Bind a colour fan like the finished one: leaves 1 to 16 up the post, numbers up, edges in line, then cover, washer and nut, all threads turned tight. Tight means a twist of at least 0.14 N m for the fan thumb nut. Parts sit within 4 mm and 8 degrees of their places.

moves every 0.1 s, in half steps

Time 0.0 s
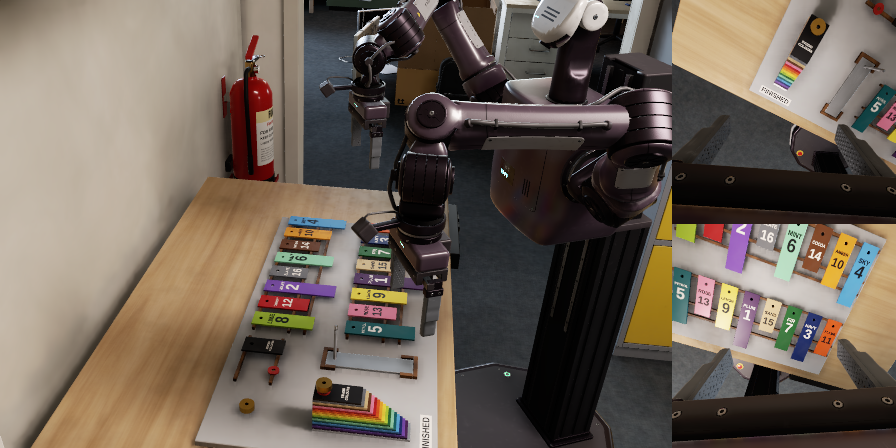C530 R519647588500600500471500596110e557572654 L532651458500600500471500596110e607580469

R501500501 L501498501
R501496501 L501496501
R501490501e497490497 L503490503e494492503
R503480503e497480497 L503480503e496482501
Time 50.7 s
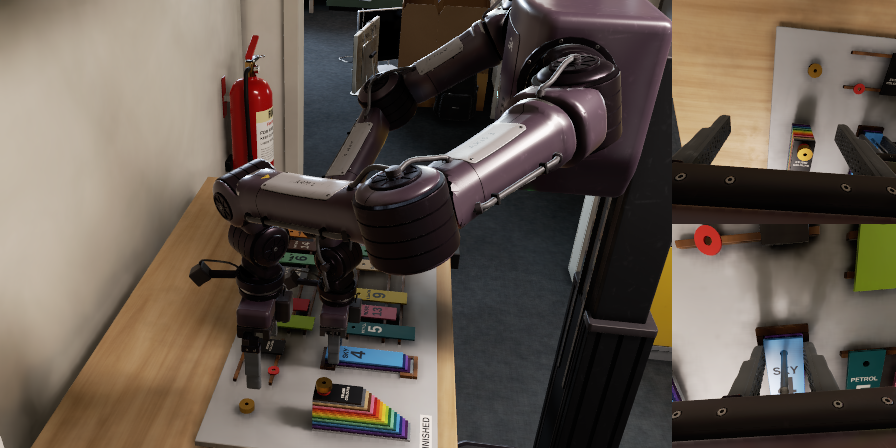C530 R505711501500600500511500599041e528607563 L477673453500600500511500599110e521578400

R503498503
hold
hold
hold
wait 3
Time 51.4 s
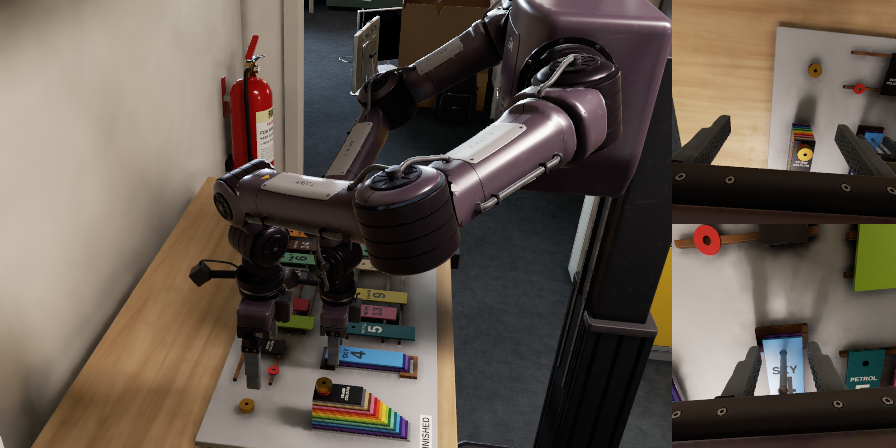C530 R505711501500600500511500599048e528607563 L477673453500600500511500599110e521578400

R501478501
R501454501
R503432503
R506420508
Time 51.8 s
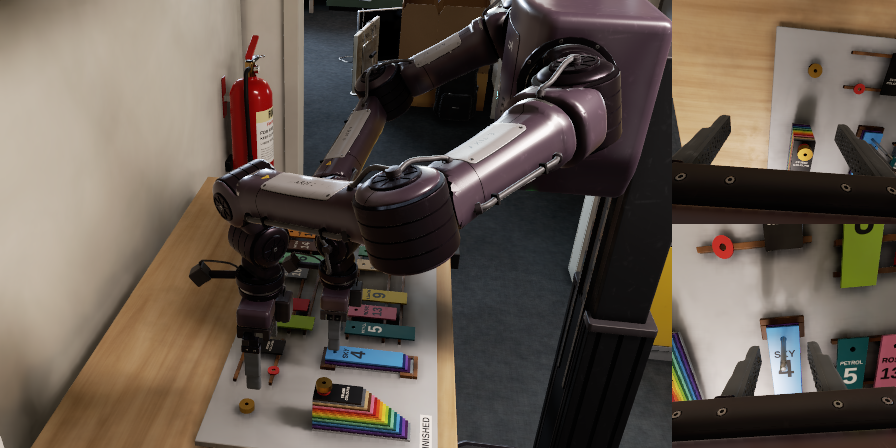C530 R505699501500600500511500599048e526604567 L477673453500600500511500599110e521578400

R516430532
R528454558e499478564
R532494573
R532532573
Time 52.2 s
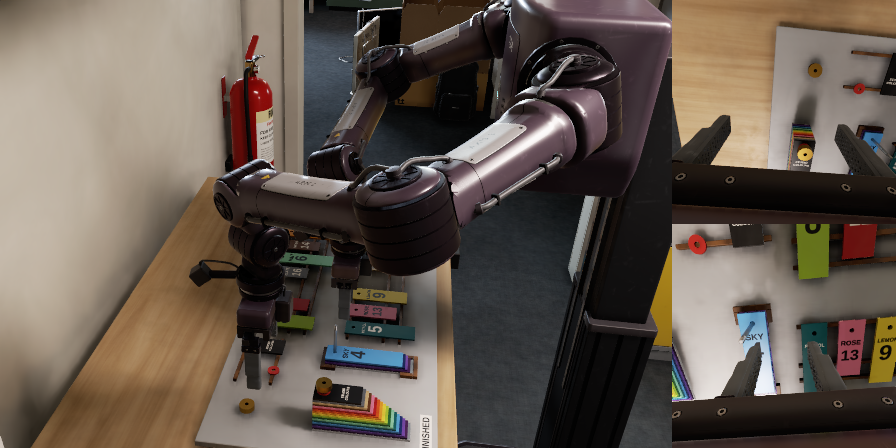C530 R510693514500600500511500599048e527599580 L477673453500600500511500599110e521578400

R528560558
R522570541
R514560528
R509540520
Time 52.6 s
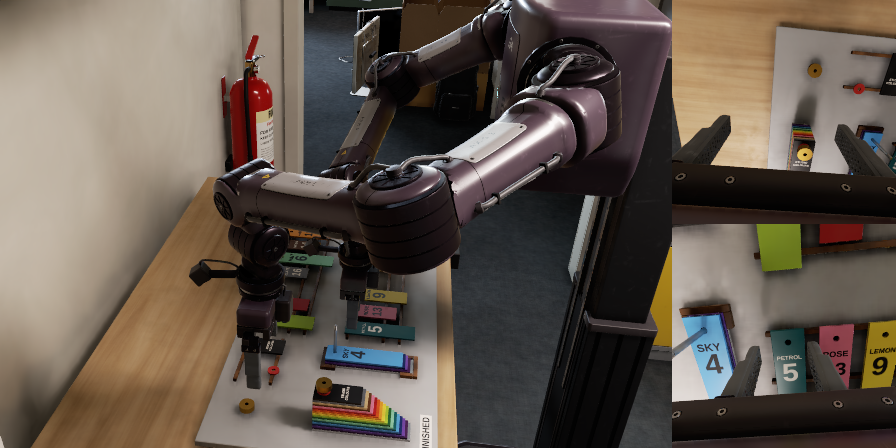C530 R514707522500600500511500599048e532605587 L477673453500600500511500599110e522578400

R506520511
hold
hold
hold
R503514500e496500490
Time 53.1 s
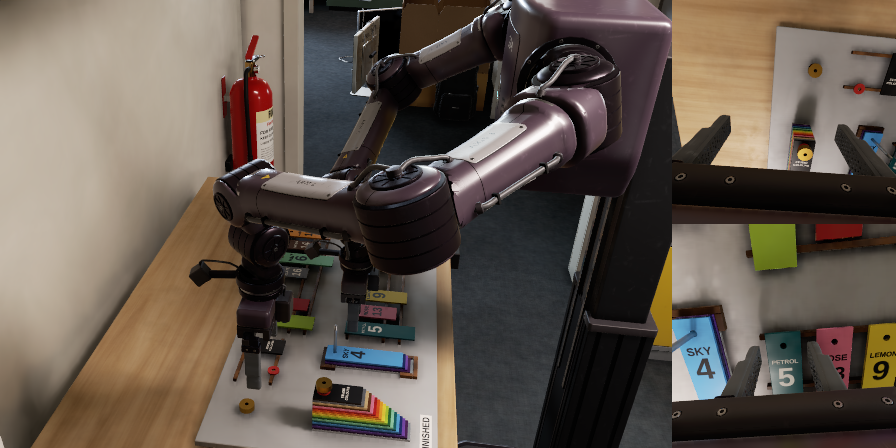C530 R514709523500600500511500599048e533606587 L477673453500600500511500599110e522578400

R503526500
R501520501
R501510501
hold
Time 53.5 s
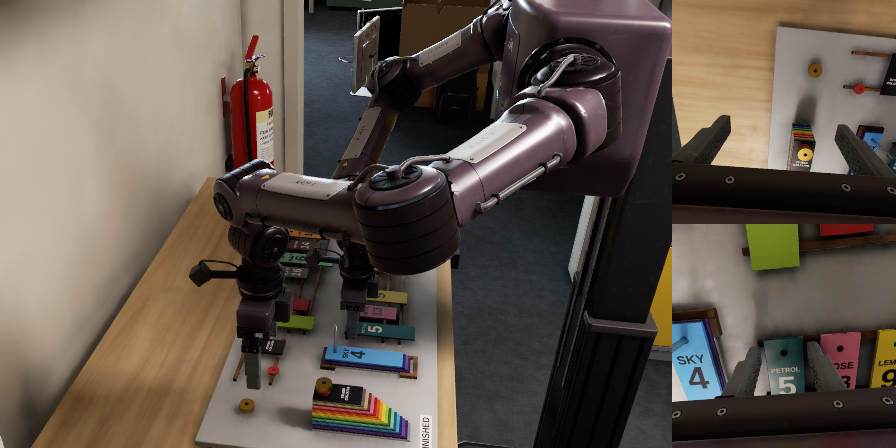C530 R514713523500600500511500599048e533607586 L477673453500600500511500599110e522578400

hold
R503498503500500500486
hold
hold
hold
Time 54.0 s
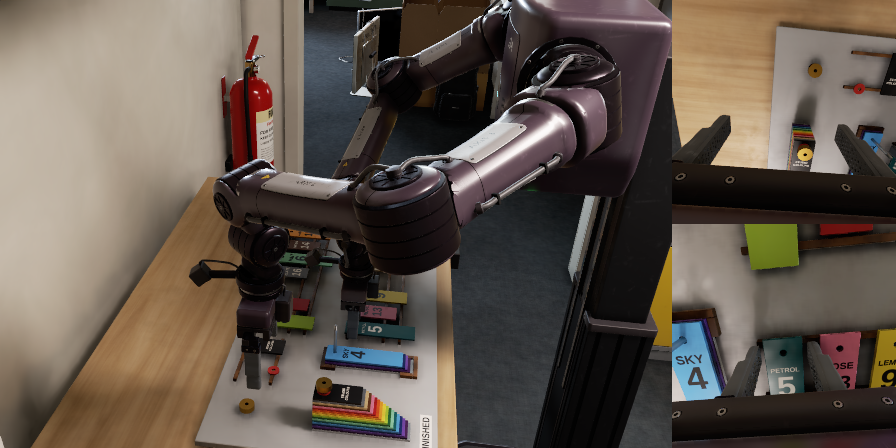C530 R514713523500600500511500599047e533607586 L477673453500600500511500599110e522578400

hold
hold
R503496500
R503476500500500500493
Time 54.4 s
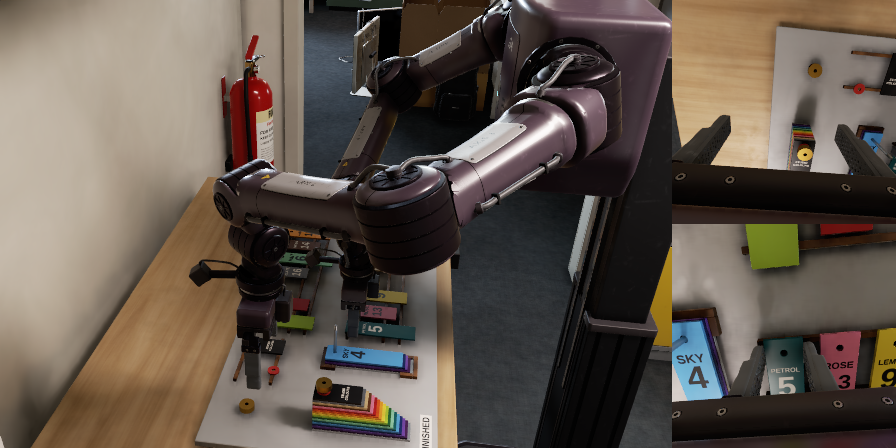C530 R515713523500600500511500599039e533607586 L477673453500600500511500599110e522578400

R500450497500500500504
R494428486499500499500
R488418469494500497500e479470493
R478422448491500494500e471470475
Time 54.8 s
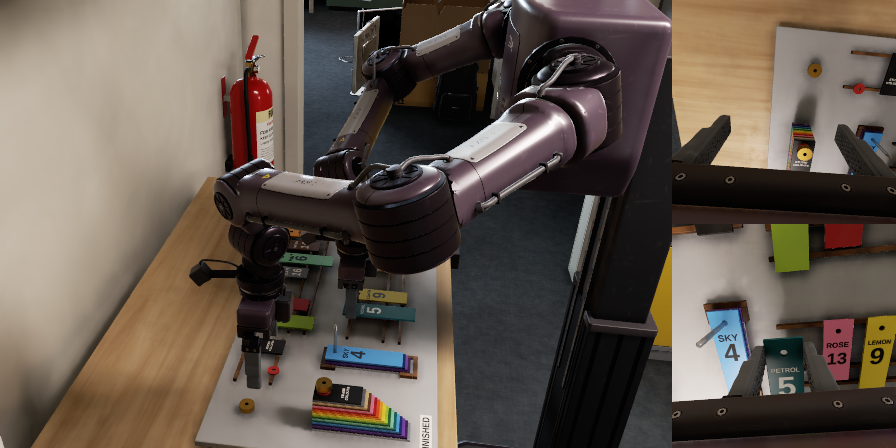C530 R512696518502600497511503599039e530602587 L477673453500600500511500599110e522578400

R472436434491500492500
R472466431490500490500
R475492437489500492500
R483508458491500494500
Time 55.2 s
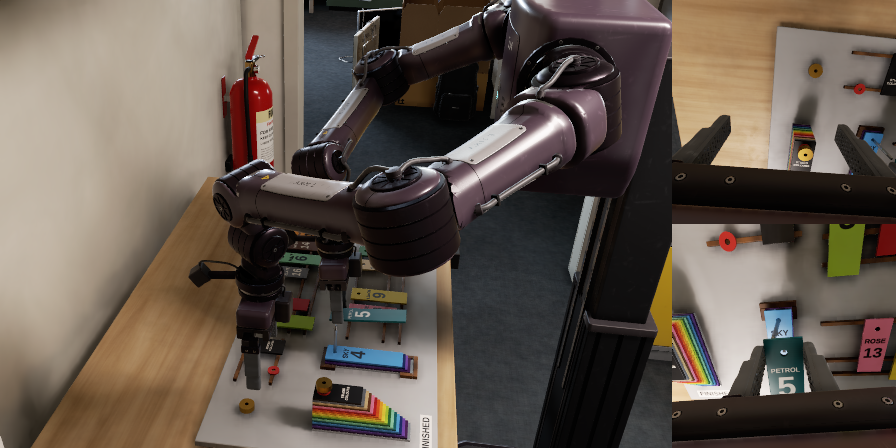C530 R506691503509599490512509599039e526600577 L477673453500600500511500599110e522578400

R491516477
R497514492
R501508499
R503506503
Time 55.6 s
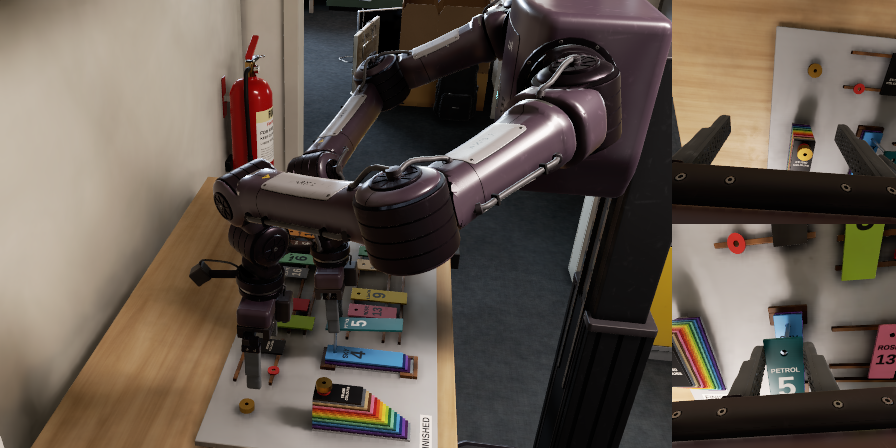C530 R505694501509599489512510599039e526601573 L477673453500600500511500599110e522578400

R503506503
hold
R501500501
hold
hold
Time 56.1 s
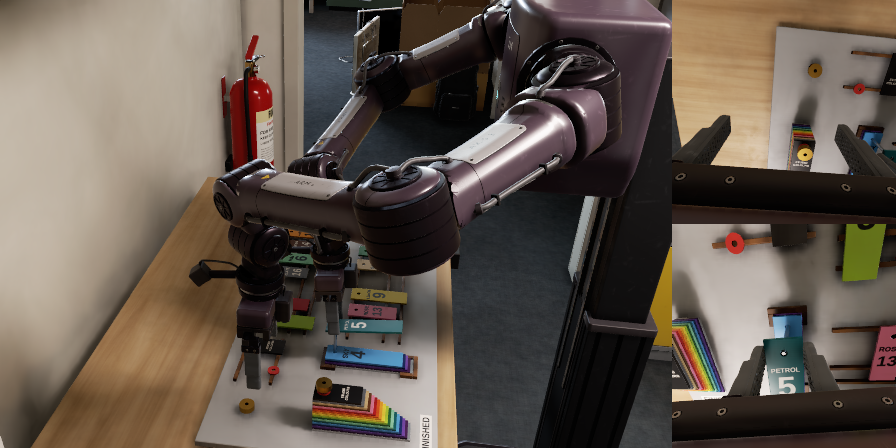C530 R505694501509599489512510599039e526601573 L477673453500600500511500599110e522578400

R503510503
R501526504
R501538501506500506500
R501546501511500511500
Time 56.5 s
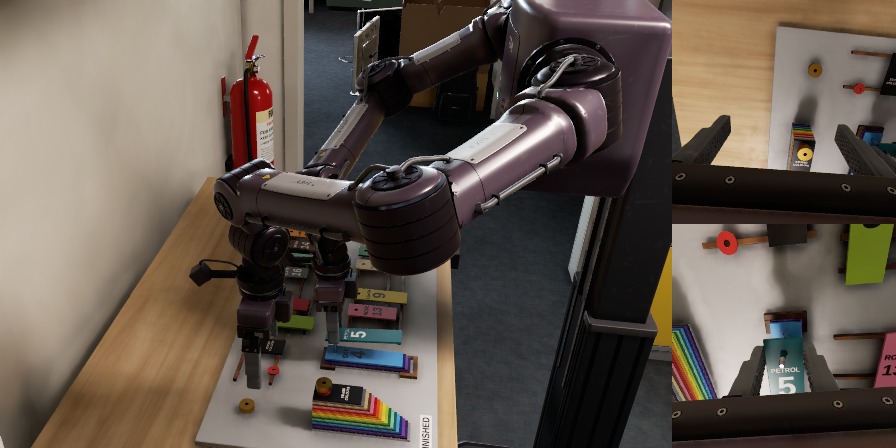C530 R505700501508599491512508599039e527603571 L477673453500600500511500599110e522578400

R501550501514500511500
R503546500514500511500e504510456
R501528501
R501510501503500503510
